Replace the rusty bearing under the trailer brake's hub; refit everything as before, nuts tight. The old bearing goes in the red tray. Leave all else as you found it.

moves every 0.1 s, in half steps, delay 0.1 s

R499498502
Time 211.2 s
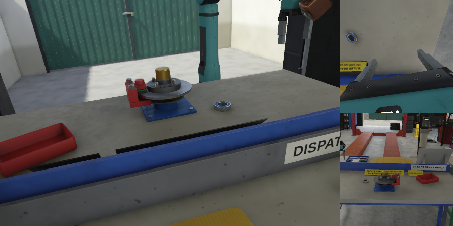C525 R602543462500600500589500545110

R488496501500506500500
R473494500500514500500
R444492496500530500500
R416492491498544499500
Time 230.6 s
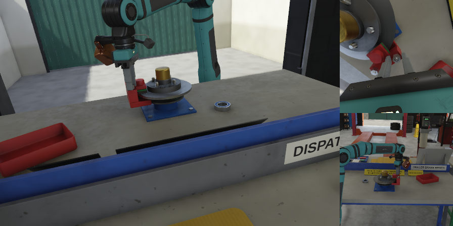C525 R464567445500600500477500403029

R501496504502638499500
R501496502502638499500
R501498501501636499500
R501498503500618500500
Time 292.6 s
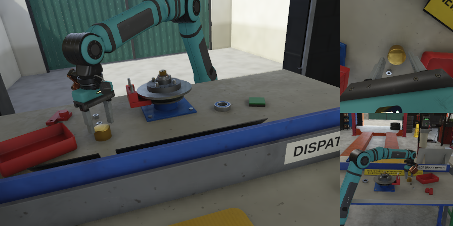C525 R442584415500600500442500418063

R545398546500518500500
R558406561500524500493
R570420572500528500500
R576430577500532500496
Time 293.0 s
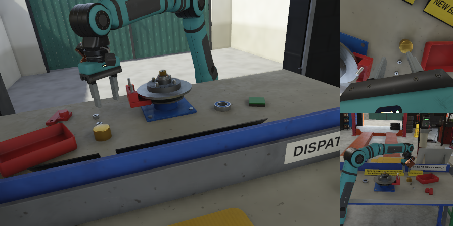C525 R450567423500600500433500425055

R579442582500534500500
R583450584500534500495
R586456588500534500500
R586462588501536498496
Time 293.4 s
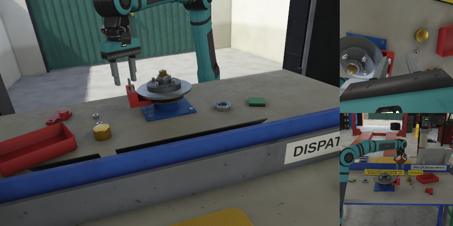C525 R464558436499600500420499440046

R587468588500536497500
R587474587499536497497
R587482586500534500500
R580490583500532500500
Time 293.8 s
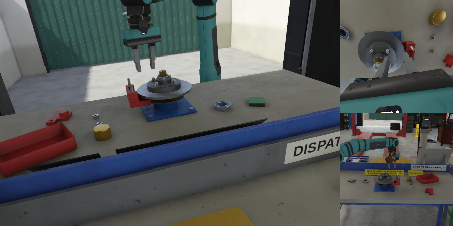C525 R481553453500600499408500462039

R562502565500526500500
R543508545501518498500
R524508524501510498500
hold
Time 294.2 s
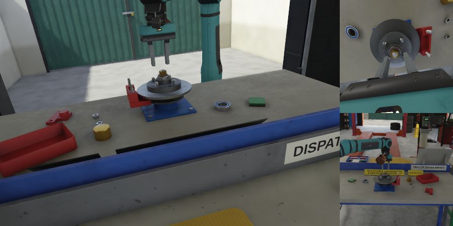C525 R489553462500600500404500473039

hold
hold
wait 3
R499514502
R499530502
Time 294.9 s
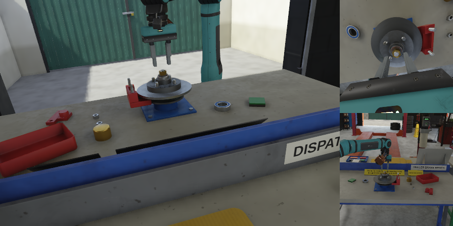C525 R490554462500600500403500474039

R499542502500498500500
R501538502
R501524502
hold
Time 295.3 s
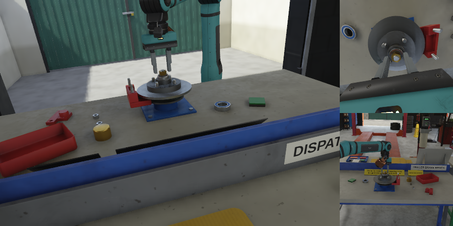C525 R490561462500600500404500474039

hold
hold
R501496502500500500461
hold
hold
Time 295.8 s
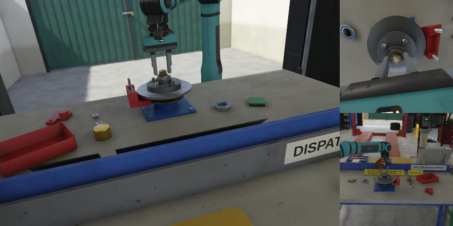C525 R490561462500600500404500473028

hold
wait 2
R501498502500490500500
R501498502500472500500
R501498502500440500500
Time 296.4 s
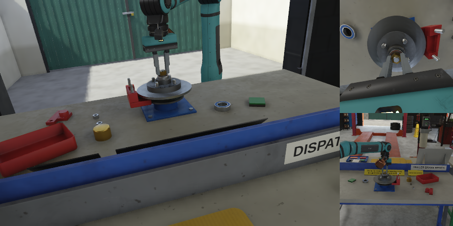C525 R490561462500600500404500471023

R501498503500404500500
R501498503500378500500
R501498503499366502500
R500498503499364501500
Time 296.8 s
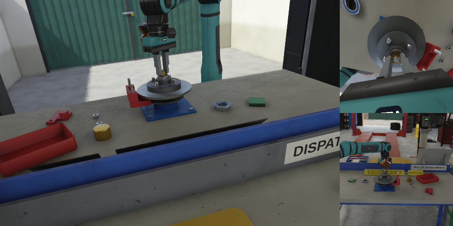C525 R490561462500600500435500424023

R499498503498364501500
R501498502498364501500
R500498502498362500500
R500498502498362500500
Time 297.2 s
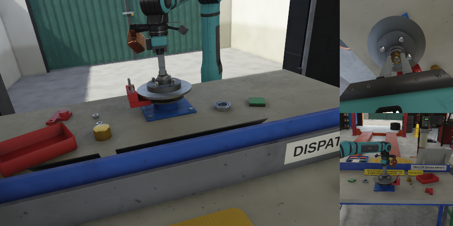C525 R490561462500600500511500401023

R500498502498362500500
R501498503498364499500
R500498503498364499500
R500498503499364499500
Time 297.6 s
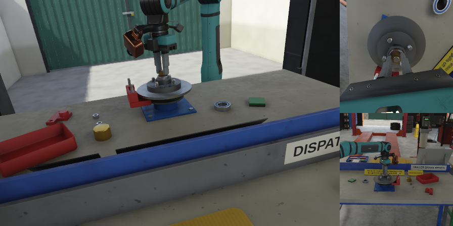C525 R490561462500600500581500441023

R501498502500362500500
R501498502500362500500
R500498502500362500500
R500498502500364500500
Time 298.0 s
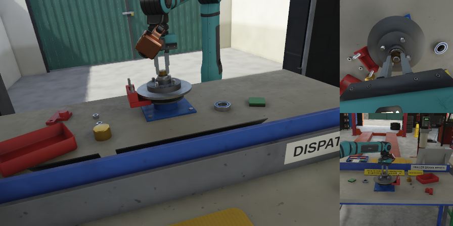C525 R490561462500600500598500520023

R501498503500364500500
R501498503500364500500
R500498503500362500500
R501498502500374500500
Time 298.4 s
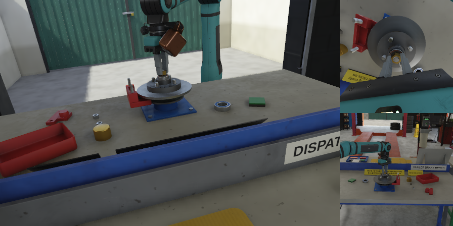C525 R490561462500600500543500590023

R501498502500396500500
R500498502500430500500
R500498502500464500500
R500498502500488500511
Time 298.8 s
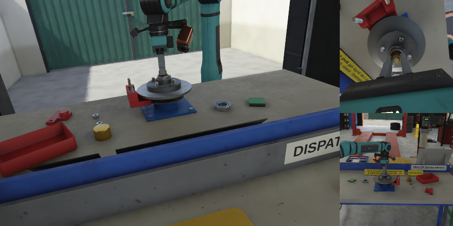C525 R490561462500600500496500600023

hold
hold
R502496504500500500500
R502496504500524500500
R502496504500566500500
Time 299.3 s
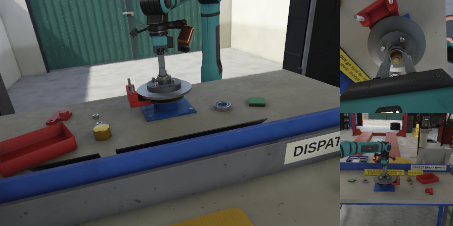C525 R490561462500600500494500600034

R500498502500606500500
R500498502500626500500
R500498502500632500500
R502496504500632500500
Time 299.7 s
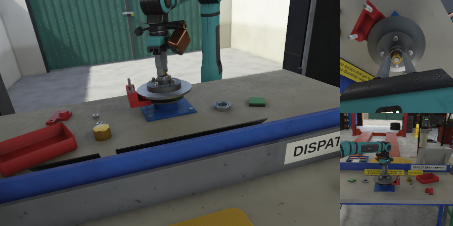C525 R490561462500600500543500590034

R502496503498632501500
R500498503499632501500
R501498503499632502500
R501498503500632500500
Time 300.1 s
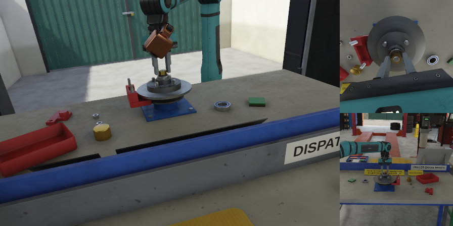C525 R490561462500600500595500533034

R502496502500632500500
R502496502500632500500
R501498502500632500500
R501498502500632500500
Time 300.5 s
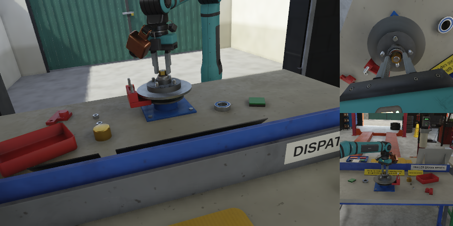C525 R490561462500600500589500455034

R500498503500632500500
R500496503500632500500
R501498503500632500500
R501498503500632500500
